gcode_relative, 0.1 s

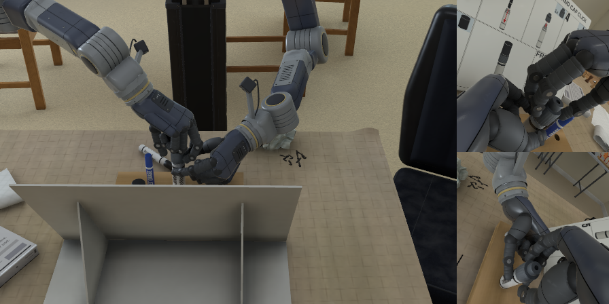R 544 -11 997, 0 -1 -100, 23 97 -1, 33, tips 15 23 125, 24 71 126, 6 71 126, -10 40 66, -21 38 59. L 544 -6 962, -1 -95 -31, -100 1 1, 10, tips 15 -29 124, 15 -62 126, 7 -45 63, -10 -43 56, -22 -42 51. Base. Camera 1465 98 1691, -80 -1 -60, 0 100 -1

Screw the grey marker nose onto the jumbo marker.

T1 G91 G1 X0.8 Y-0.3 Z-0.5 A-0.1 B-0.1 C9.9 S26.4
T1 M100 (thumb) 0.5 5.2 0.5
T1 M100 (index) 0.0 -5.4 0.0
T1 M100 (middle) 0.0 -4.1 -0.2
T2 G91 G1 X0.0 Y0.0 Z0.0 A0.0 B0.0 C0.0 S0.0
T2 M100 (thumb) 0.0 1.7 0.2
T2 M100 (index) -0.4 -0.9 0.9
